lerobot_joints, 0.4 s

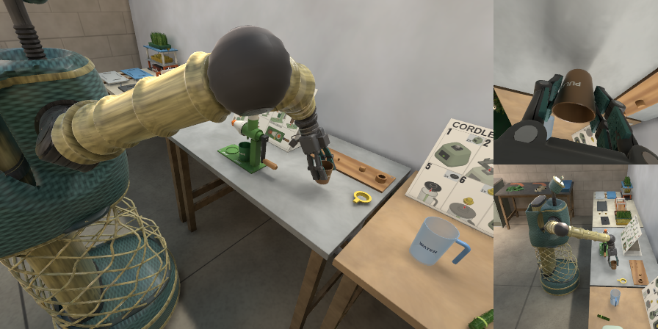R joints 138 52 28 108 -98 -72 -57, 741 -492 94, 21 -43 -88, 96 27 10, 54. Torso joints 505. Base. Camera 116 -908 586, 48 67 -56, 83 -56 3
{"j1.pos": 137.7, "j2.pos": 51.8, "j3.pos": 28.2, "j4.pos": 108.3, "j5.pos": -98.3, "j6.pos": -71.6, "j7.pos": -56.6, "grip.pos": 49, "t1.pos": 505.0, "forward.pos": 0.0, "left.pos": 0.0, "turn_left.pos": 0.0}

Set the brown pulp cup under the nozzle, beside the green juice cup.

{"j1.pos": 150.6, "j2.pos": 59.7, "j3.pos": 26.7, "j4.pos": 120.9, "j5.pos": -102.9, "j6.pos": -76.7, "j7.pos": -44.7, "grip.pos": 43, "t1.pos": 504.0, "forward.pos": 0.1, "left.pos": 0.0, "turn_left.pos": 0.0}
